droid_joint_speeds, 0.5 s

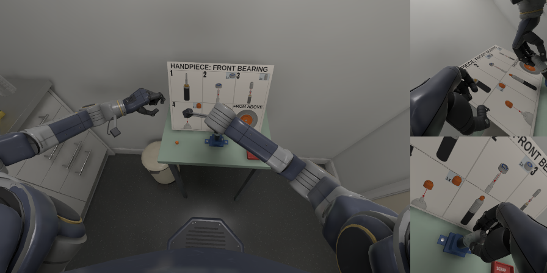R joints 16 40 -70 93 4 -91 65, 499 -26 117, 0 0 -100, 99 -17 0, 19, tips 14 29 124, 21 63 124, 5 64 124, -12 60 122, -27 61 109. L joints 62 71 -116 66 9 50 56, 559 202 162, 37 -60 -70, -37 60 -71, 16, tips 17 -25 107, 17 -69 108, 6 -44 74, -10 -40 66, -21 -39 60. Torso joints 696. Base. Head 3 58. Camera 101 5 692, 52 2 -85, 5 -100 0

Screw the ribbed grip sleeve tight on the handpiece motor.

[-0.70, 0.19, 0.50, -0.62, -0.11, -0.73, 1.17, 0.94, -0.004, -0.032, 0.009, 0.001, 0.015, 0.005, 0.002, 0.012, 0.004, 0.000, 0.000, 0.000, 0.000, 0.000, 0.000, 0.00, 0.00, 0.00, 0.01, 0.00, -0.01, 0.00, 0.83, 0.000, 0.000, 0.000, 0.000, 0.000, 0.000, 0.000, 0.000, 0.000, 0.000, 0.000, 0.000, 0.000, 0.000, 0.000, 0.001, 0.000, 0.000, 0.000, 0.00, 0.00]
